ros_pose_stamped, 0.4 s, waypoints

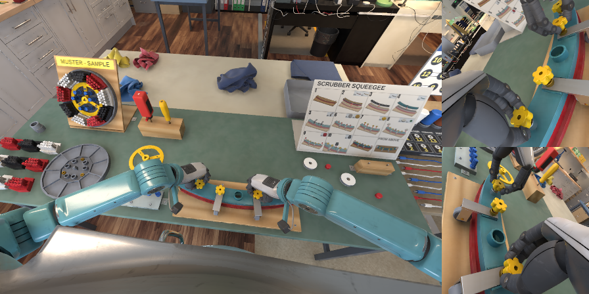R 328 -80 93, 1 3 -100, 64 77 3, 19, tips 14 31 124, 24 62 124, 6 67 125. L 344 122 92, 3 -1 -100, -79 61 -3, 19, tips 14 -31 124, 25 -67 125, 6 -63 124. Base. Camera 96 10 681, 57 8 -82, 14 -99 0
right_pose: {position: {x: 0.3283, y: -0.0800, z: 0.0929}, orientation: {x: 0.341, y: 0.940, z: 0.015, w: 0.002}}
right_gripper: {position: 0.0187}
right_thumb: {thumb_x: 0.0141, thumb_y: 0.0310, thumb_z: 0.1236}
right_index: {index_x: 0.0240, index_y: 0.0619, index_z: 0.1244}
right_middle: {middle_x: 0.0063, middle_y: 0.0675, middle_z: 0.1249}
left_pose: {position: {x: 0.3437, y: 0.1225, z: 0.0918}, orientation: {x: -0.439, y: 0.898, z: -0.012, w: 0.013}}
left_gripper: {position: 0.0187}
left_thumb: {thumb_x: 0.0138, thumb_y: -0.0309, thumb_z: 0.1236}
left_index: {index_x: 0.0246, index_y: -0.0666, index_z: 0.1252}
left_middle: {middle_x: 0.0064, middle_y: -0.0625, middle_z: 0.1239}
base: {forward: 0.0000, left: 0.0000, turn_left: 0.000}

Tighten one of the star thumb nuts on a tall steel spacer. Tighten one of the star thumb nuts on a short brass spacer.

right_pose: {position: {x: 0.3323, y: -0.0771, z: 0.0918}, orientation: {x: 0.679, y: 0.733, z: 0.012, w: 0.012}}
right_gripper: {position: 0.0040}
right_thumb: {thumb_x: 0.0167, thumb_y: 0.0531, thumb_z: 0.1156}
right_index: {index_x: 0.0227, index_y: 0.0554, index_z: 0.1225}
right_middle: {middle_x: 0.0059, middle_y: 0.0536, middle_z: 0.1200}
left_pose: {position: {x: 0.3471, y: 0.1211, z: 0.0909}, orientation: {x: -0.068, y: 0.998, z: -0.015, w: 0.002}}
left_gripper: {position: 0.0037}
left_thumb: {thumb_x: 0.0181, thumb_y: -0.0536, thumb_z: 0.1148}
left_index: {index_x: 0.0215, index_y: -0.0527, index_z: 0.1205}
left_middle: {middle_x: 0.0054, middle_y: -0.0556, middle_z: 0.1211}
base: {forward: 0.0001, left: 0.0000, turn_left: 0.000}
